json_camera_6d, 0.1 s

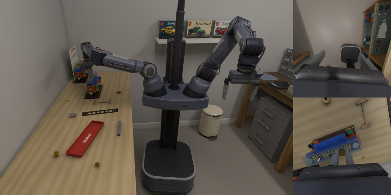R -454 -184 1455, 0 88 47, -16 46 -87, 20. L 414 -4 815, -1 88 47, -100 -4 6, 110. Base. Camera 697, 1 -88 -47
{"right": {"position": [-0.454, -0.184, 1.455], "rotation": [0.987, 0.077, -0.139, -0.159, 0.462, -0.872], "gripper": 0.020}, "left": {"position": [0.414, -0.004, 0.815], "rotation": [-0.068, 0.468, -0.881, -0.998, -0.038, 0.057], "gripper": 0.110}, "base": [0.000, 0.000, 0.000]}

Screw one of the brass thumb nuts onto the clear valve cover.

{"right": {"position": [-0.454, -0.184, 1.455], "rotation": [0.797, 0.284, -0.533, -0.604, 0.371, -0.705], "gripper": 0.015}, "left": {"position": [0.414, -0.003, 0.815], "rotation": [-0.068, 0.469, -0.880, -0.998, -0.038, 0.057], "gripper": 0.110}, "base": [0.000, 0.000, 0.000]}
